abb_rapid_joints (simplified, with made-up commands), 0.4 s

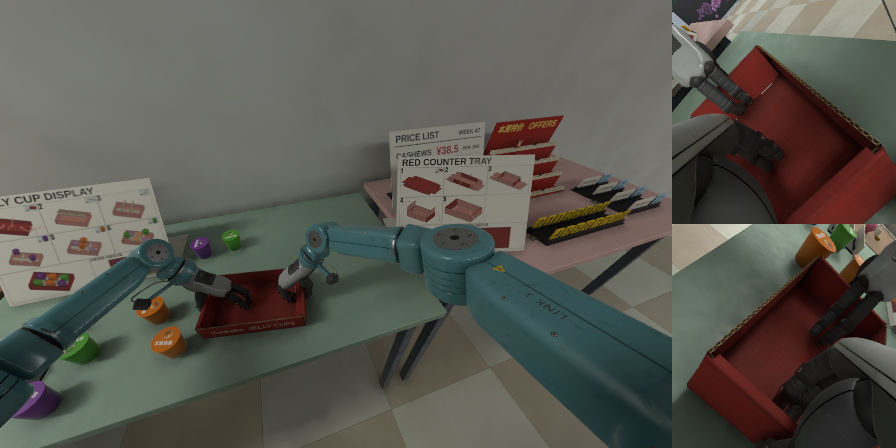R joints 81 -2 -104 48 111 -49 -53, 512 59 824, 1 -14 -99, -4 99 -14, 24, tips 15 28 125, 21 67 126, 4 67 125. L joints 51 41 -49 69 92 -74 -78, 504 266 819, 1 4 -100, -2 100 3, 96, tips 15 12 123, 22 -106 124, 4 -106 125. Torso joints 320. Base. Camera 147 -9 1386, 77 -7 -64, -9 -100 0
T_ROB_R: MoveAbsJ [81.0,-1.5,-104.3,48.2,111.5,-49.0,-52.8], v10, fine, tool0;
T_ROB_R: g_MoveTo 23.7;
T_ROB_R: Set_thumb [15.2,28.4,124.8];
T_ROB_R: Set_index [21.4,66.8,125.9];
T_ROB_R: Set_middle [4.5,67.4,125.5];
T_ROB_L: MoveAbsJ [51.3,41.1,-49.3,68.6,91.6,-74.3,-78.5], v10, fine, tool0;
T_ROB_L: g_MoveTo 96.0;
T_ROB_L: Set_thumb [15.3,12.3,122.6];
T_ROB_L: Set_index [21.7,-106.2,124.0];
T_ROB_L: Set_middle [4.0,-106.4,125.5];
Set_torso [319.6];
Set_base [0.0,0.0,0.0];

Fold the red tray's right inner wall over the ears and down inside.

T_ROB_R: MoveAbsJ [80.8,-2.0,-104.2,47.3,111.6,-49.3,-53.2], v10, fine, tool0;
T_ROB_R: g_MoveTo 0.0;
T_ROB_R: Set_thumb [18.2,57.9,112.3];
T_ROB_R: Set_index [20.3,44.4,117.3];
T_ROB_R: Set_middle [4.4,55.4,121.5];
T_ROB_L: MoveAbsJ [51.7,40.4,-50.9,67.7,89.3,-74.4,-77.5], v20, fine, tool0;
T_ROB_L: Set_thumb [15.4,12.3,122.7];
T_ROB_L: Set_index [20.9,-106.3,123.6];
T_ROB_L: Set_middle [4.1,-99.5,127.2];
